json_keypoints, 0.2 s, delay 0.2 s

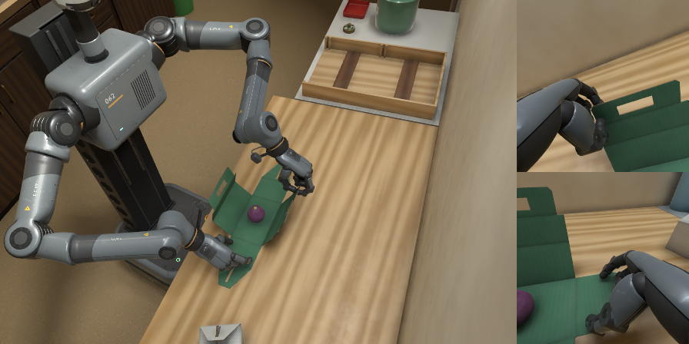R 564 -164 773, 14 56 -82, 93 -35 -8, 43, tips 17 6 122, 27 88 123, 6 44 75, -13 40 67. L 650 34 876, 4 -26 -96, -95 -32 4, 0, tips 18 -41 106, 25 -59 108, 6 -44 73, -13 -40 65. Base. Camera 1004 -581 1859, -39 50 -78, 85 52 -9
{"right": {"points": [547.4, -230.6, 871.5, 534.7, -152.8, 775.6, 593.9, -174.8, 770.9], "thumb": [17.1, 6.3, 122.0], "index": [27.4, 88.3, 122.9], "middle": [5.6, 43.9, 75.4], "ring": [-13.1, 40.5, 67.1]}, "left": {"points": [644.2, 65.8, 991.6, 640.1, 31.2, 876.4, 659.0, 37.5, 875.5], "thumb": [17.7, -41.2, 106.1], "index": [25.0, -58.5, 107.7], "middle": [5.6, -43.6, 73.4], "ring": [-13.1, -40.1, 65.4]}, "base": [0.0, 0.0, 0.000]}

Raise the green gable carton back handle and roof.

{"right": {"points": [546.4, -230.6, 861.3, 541.9, -157.1, 763.5, 587.0, -174.0, 760.6], "thumb": [11.1, 12.2, 122.0], "index": [27.3, 88.2, 122.1], "middle": [5.6, 43.8, 75.8], "ring": [-13.1, 40.6, 67.1]}, "left": {"points": [646.0, 65.3, 990.3, 641.7, 30.8, 875.0, 660.6, 37.1, 874.2], "thumb": [18.6, -48.8, 102.8], "index": [24.2, -52.9, 104.7], "middle": [5.6, -43.7, 69.2], "ring": [-13.1, -40.1, 61.2]}}
